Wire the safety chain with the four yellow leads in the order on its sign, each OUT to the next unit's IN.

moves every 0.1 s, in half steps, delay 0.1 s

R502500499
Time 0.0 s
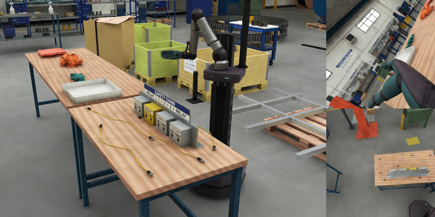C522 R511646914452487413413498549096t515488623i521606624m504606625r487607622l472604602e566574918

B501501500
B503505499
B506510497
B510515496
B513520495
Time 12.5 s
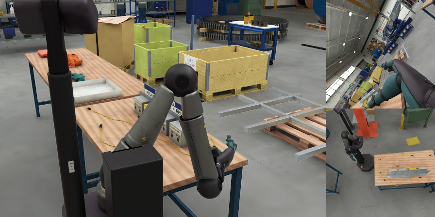C522 R545646531472487595596498528096t515488623i521606624m504606625r487607622l472604602e511574489

B541551445
B543553443
B545555442
B546556440
B547557438
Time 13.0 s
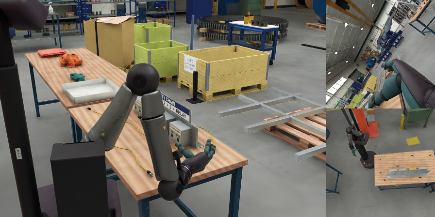C522 R524646526492487599600498508096t515488623i521606624m504606625r487607622l472604602e484574491

B548558437
B549560436
B550561435
B550561434
B550561434
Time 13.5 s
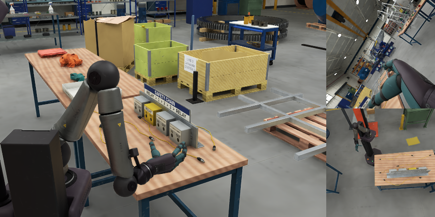C522 R500646525514487598599498485096t515488623i521606624m504606625r487607622l472604602e453574501

B551561434
B551562434
B551562433
B551562433
B551561434
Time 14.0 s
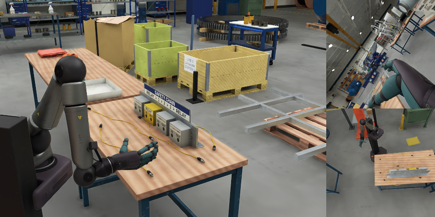C522 R475646530537487592593498462096t515488623i521606624m504606625r487607622l472604602e424574518

B550561435
B549560435
B549559436
B548558438
B547557439
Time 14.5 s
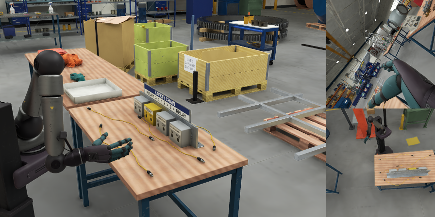C522 R453646541558487581581498442096t515488623i521606624m504606625r487607622l472604602e400574540

B545556440
B544554442
B542552444
B541550446
B539549448
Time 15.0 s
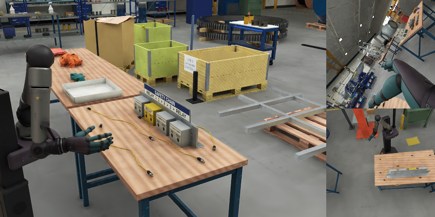C522 R435646554573487567567498426096t515488623i521606624m504606625r487607622l472604602e383574566

B537547451
B535544453
B533541456
B531539458
B528537461
